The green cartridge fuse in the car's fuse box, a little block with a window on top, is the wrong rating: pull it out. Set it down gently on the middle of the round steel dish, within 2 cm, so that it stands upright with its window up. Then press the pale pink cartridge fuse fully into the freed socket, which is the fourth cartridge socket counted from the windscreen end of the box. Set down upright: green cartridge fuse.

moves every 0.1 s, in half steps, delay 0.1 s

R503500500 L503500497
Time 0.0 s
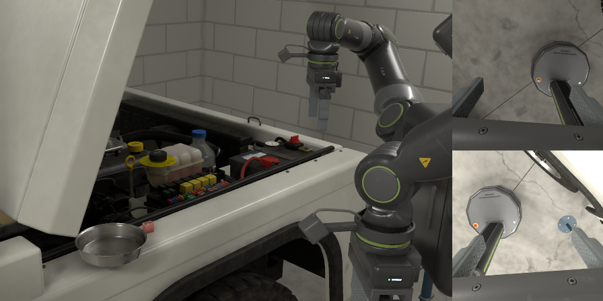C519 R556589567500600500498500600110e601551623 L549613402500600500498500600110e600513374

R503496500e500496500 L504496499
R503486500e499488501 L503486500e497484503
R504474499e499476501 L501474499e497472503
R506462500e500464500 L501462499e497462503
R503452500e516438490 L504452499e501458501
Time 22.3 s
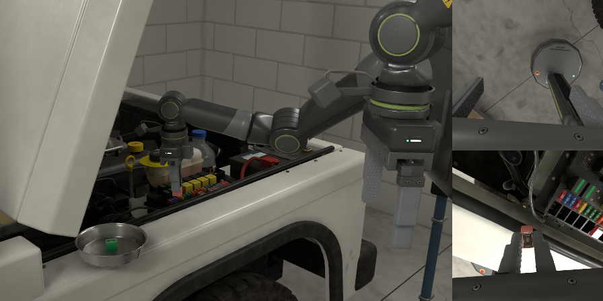C519 R474641589506600502522497598014e544597581 L549573402500600500498500600110e600473373

R531504576503552497500
R530508569503548497500
R523524551503540497500
R514536531501530499500
R509536511501516499500
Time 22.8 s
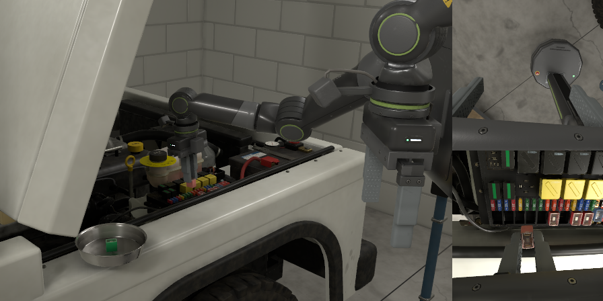C519 R482645609510600500563494577014e548593591 L549573402500600500498500600110e600473373

R503526500
R501512496
R501500499501500501500
R504498499
hold
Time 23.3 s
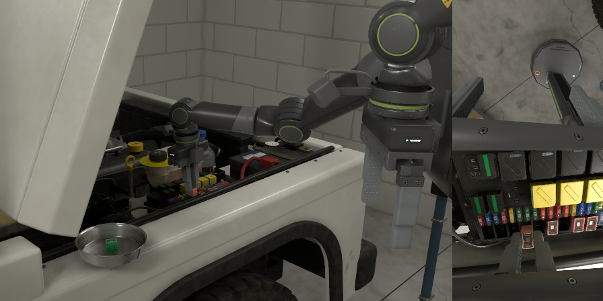C519 R482651610510599500568493573014e547594590 L549573402500600500498500600110e600473373

hold
R501504499499500499500
R503510497
R503510497
R503508497
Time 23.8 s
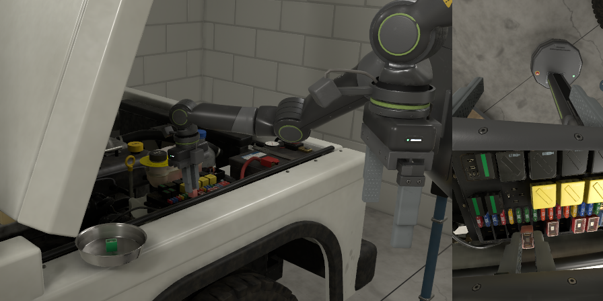C519 R482652610511599500568493573014e547594589 L549573402500600500498500600110e600473373

R503506497
hold
R500502500
R496502499
R499504499500500506500
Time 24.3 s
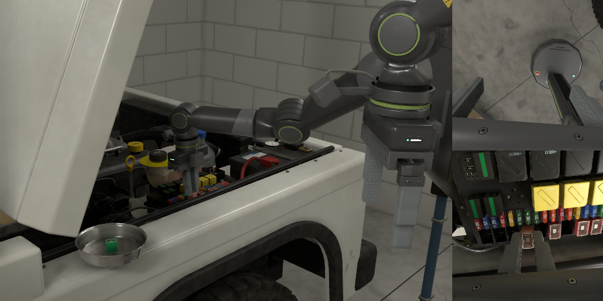C519 R482654610511599500569493572014e546594588 L549573402500600500498500600110e600473373

R503506497500500511500
R506506500500500514500
R507508499499500513500
R507506499499500507500
hold
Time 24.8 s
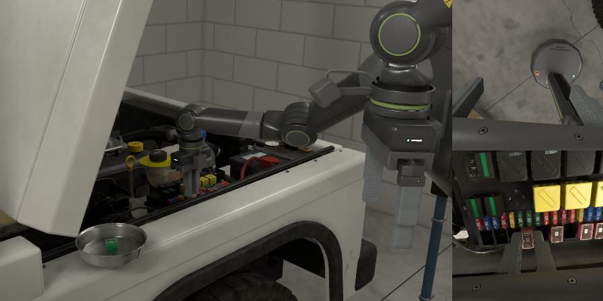C519 R482655610502600500569499573014e552597591 L549573402500600500498500600110e600473373

hold
R504512499
R504520499499500501500
R504524499
R504528499
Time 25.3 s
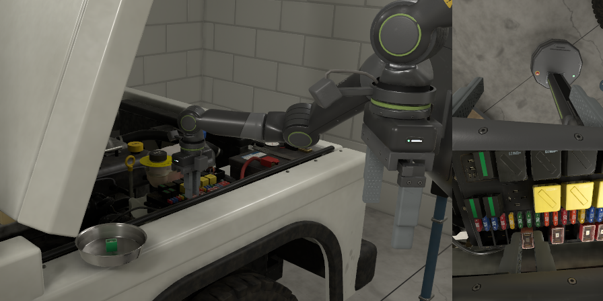C519 R482657610500600500569500573014e552598591 L549573401500600500498500600110e600473374

R504534499
R504538499
R504538499
hold
R506518500
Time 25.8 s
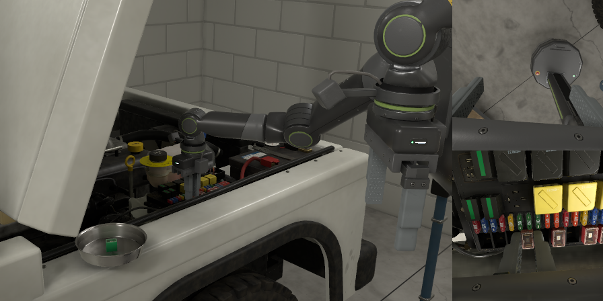C519 R482658610499600500569500573014e552597590 L549573401500600500498500600110e599473374

R506508500
R506500500
R504494499
R504492499
hold
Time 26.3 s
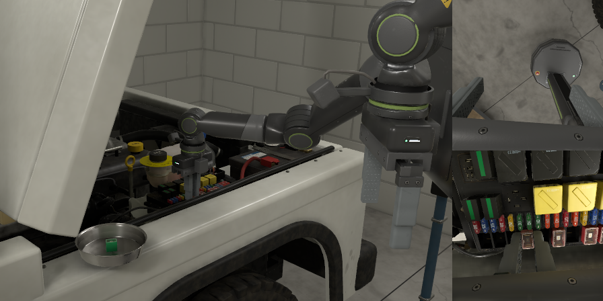C519 R482658610500600500569500573014e553598591 L548573402500600500498500600110e600473374

hold
hold
R504492499499500499515
hold
hold
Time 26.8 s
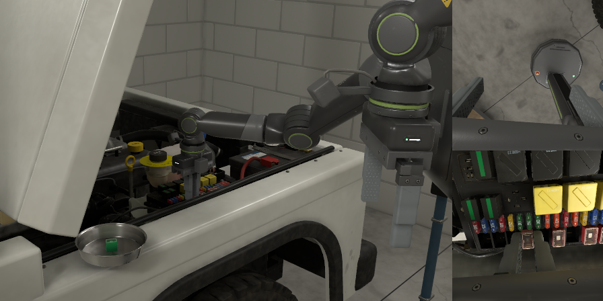C519 R482658610500600499569500573014e553598591 L549573402500600500498500600110e601473373

hold
hold
hold
R501492499
R501478499
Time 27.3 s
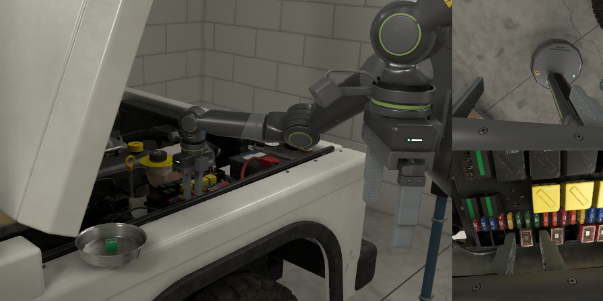C519 R482657610501600499569500573029e553598591 L549573402500600500498500600110e600473373

R504460499
R504442499
R504434499500500500521
R503432500
R501444499
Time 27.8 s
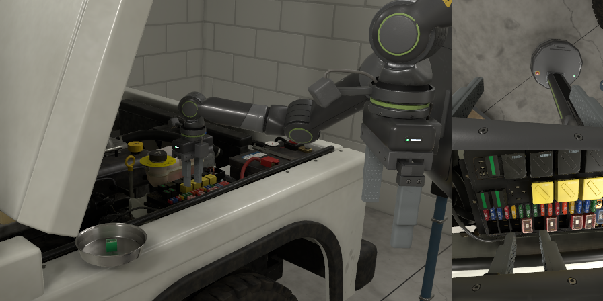C519 R482645610501600499569500573029e554595595 L549573402500600500498500600110e600473373

R501460499
R503476497
hold
hold
R503498500
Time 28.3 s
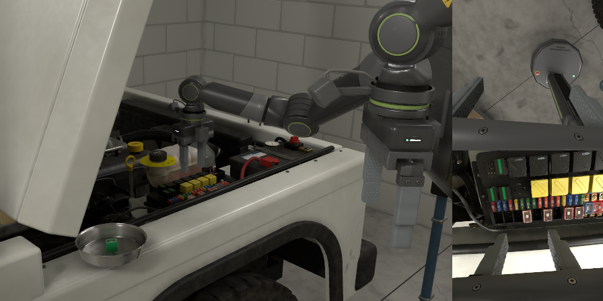C519 R482636610501600499569500573050e553592597 L549573402500600500498500600110e600473373

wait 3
R501498496
hold
hold
R503498497
hold
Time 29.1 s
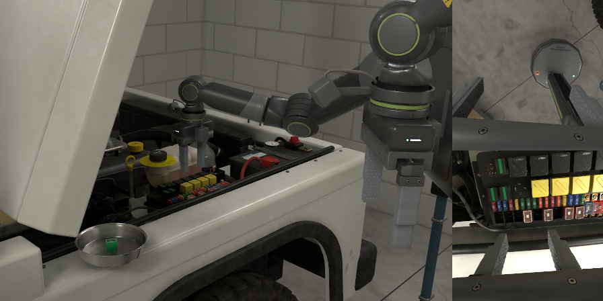C519 R482636610501600499569500573050e553592597 L549573402500600500498500600110e600473373

hold
hold
hold
hold
hold
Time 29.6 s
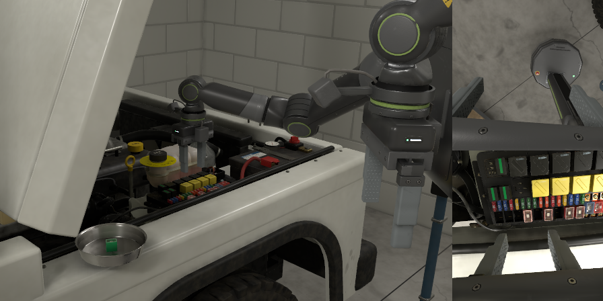C519 R482636610501600499569500573050e553592597 L549573402500600500498500600110e600473373

done
